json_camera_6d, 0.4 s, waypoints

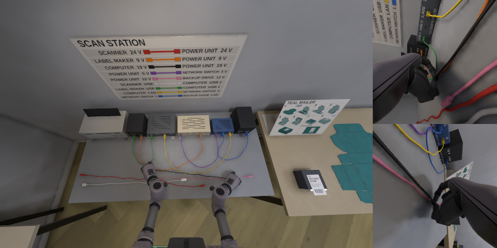R 329 387 840, 62 45 64, 38 -89 25, 0, tips 14 43 108, 22 64 109, 5 44 64, -12 42 56, -27 38 52. L -281 320 869, -63 26 73, 8 96 -28, 0, tips 15 -42 107, 22 -63 110, 5 -45 63, -12 -43 56, -28 -40 51. Base. Head 0 66. Camera 934, 0 -41 -91
{"right": {"position": [0.329, 0.387, 0.840], "rotation": [-0.684, -0.094, 0.723, 0.383, -0.890, 0.247], "gripper": 0.000, "thumb": [0.014, 0.043, 0.108], "index": [0.022, 0.064, 0.109], "middle": [0.005, 0.044, 0.064], "ring": [-0.012, 0.042, 0.056], "little": [-0.027, 0.038, 0.052]}, "left": {"position": [-0.281, 0.320, 0.869], "rotation": [0.771, 0.121, 0.626, 0.077, 0.957, -0.280], "gripper": 0.000, "thumb": [0.015, -0.042, 0.107], "index": [0.022, -0.063, 0.110], "middle": [0.005, -0.045, 0.063], "ring": [-0.012, -0.043, 0.056], "little": [-0.028, -0.040, 0.051]}, "base": [0.000, 0.000, 0.000], "head": [-0.002, 1.152]}

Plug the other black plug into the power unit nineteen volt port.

{"right": {"position": [0.329, 0.378, 0.823], "rotation": [-0.683, -0.093, 0.724, 0.384, -0.890, 0.247], "gripper": 0.000, "thumb": [0.018, 0.054, 0.101], "index": [0.021, 0.053, 0.104], "middle": [0.005, 0.045, 0.062], "ring": [-0.012, 0.043, 0.054], "little": [-0.027, 0.040, 0.050]}, "left": {"position": [-0.282, 0.312, 0.853], "rotation": [0.769, 0.123, 0.627, 0.076, 0.957, -0.281], "gripper": 0.000, "thumb": [0.018, -0.052, 0.101], "index": [0.021, -0.050, 0.103], "middle": [0.005, -0.046, 0.061], "ring": [-0.012, -0.044, 0.054], "little": [-0.028, -0.041, 0.050]}, "base": [0.000, 0.000, 0.000], "head": [-0.001, 1.152]}
